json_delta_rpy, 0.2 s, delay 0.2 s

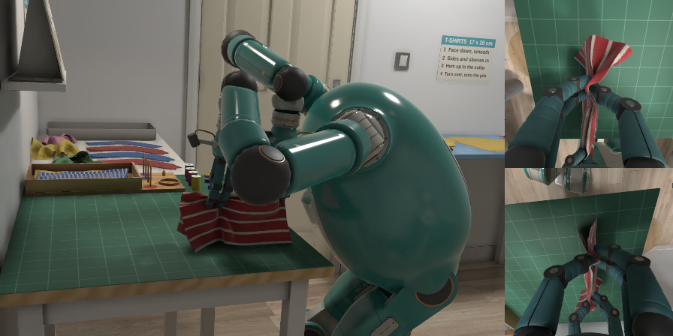R 235 197 110, 7 2 -100, -29 96 0, 0, tips 0 3 142, 12 15 145, -12 14 146. L 360 240 100, 16 4 -99, 28 -96 0, 0, tips 0 8 146, 12 -4 148, -12 -5 147. Base. Camera 294 1308 412, -1 -98 -22, -100 -1 6

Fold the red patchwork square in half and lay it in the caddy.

{"right": {"position": {"x": 12.1, "y": -0.2, "z": 6.6}, "rotation": {"roll": 0.1, "pitch": -0.9, "yaw": 0.1}}, "left": {"position": {"x": 11.3, "y": 1.0, "z": 10.3}, "rotation": {"roll": 0.0, "pitch": -0.7, "yaw": 0.3}}}
